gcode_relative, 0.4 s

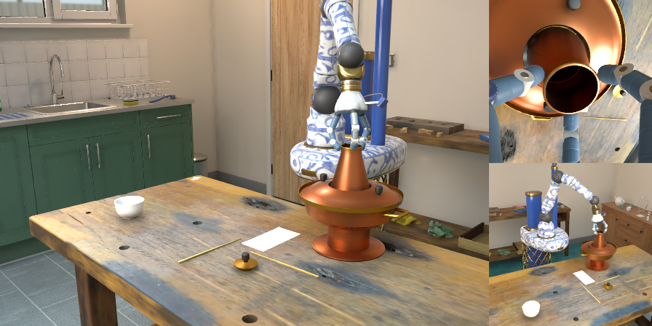R 404 292 1063, 19 14 -97, 93 -35 13, 59, tips 0 -38 146, 33 20 147, -31 19 146. Base. Camera 1640 963 1363, -73 -63 -24, -65 76 -2

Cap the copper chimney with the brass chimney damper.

G91 G1 X-2.7 Y-1.7 Z32.0 A0.0 B0.0 C0.0 S77.8
M100 (thumb) 0.0 -8.1 0.0
M100 (index) 8.1 3.4 0.1
M100 (middle) -7.5 4.0 0.0
